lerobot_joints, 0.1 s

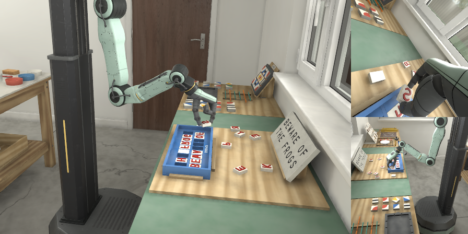R joints 20 2 119 25 -88 -46, 544 -67 89, 12 -9 -99, 86 50 6, 24, tips 20 25 149, 20 84 149, 8 53 76, -13 51 68. Torso joints 639. Base. Camera 599 -1521 614, -13 93 -33, 99 15 3
{"j1.pos": 20.2, "j2.pos": 1.6, "j3.pos": 119.4, "j4.pos": 25.4, "j5.pos": -87.5, "j6.pos": -46.1, "grip.pos": 21, "thumb_x.pos": 19.5, "thumb_y.pos": 25.4, "thumb_z.pos": 148.6, "index_x.pos": 19.8, "index_y.pos": 83.5, "index_z.pos": 149.4, "middle_x.pos": 8.4, "middle_y.pos": 53.3, "middle_z.pos": 76.4, "ring_x.pos": -13.4, "ring_y.pos": 51.1, "ring_z.pos": 68.1, "t1.pos": 638.9, "forward.pos": 0.0, "left.pos": 0.0, "turn_left.pos": 0.0}

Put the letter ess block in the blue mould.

{"j1.pos": 21.6, "j2.pos": -7.2, "j3.pos": 126.5, "j4.pos": 18.0, "j5.pos": -81.2, "j6.pos": -32.9, "grip.pos": 8, "thumb_x.pos": 19.7, "thumb_y.pos": 34.9, "thumb_z.pos": 146.5, "index_x.pos": 20.9, "index_y.pos": 74.6, "index_z.pos": 147.6, "middle_x.pos": 8.4, "middle_y.pos": 53.3, "middle_z.pos": 76.3, "ring_x.pos": -13.4, "ring_y.pos": 50.7, "ring_z.pos": 68.4, "t1.pos": 638.9, "forward.pos": 0.0, "left.pos": 0.0, "turn_left.pos": 0.0}
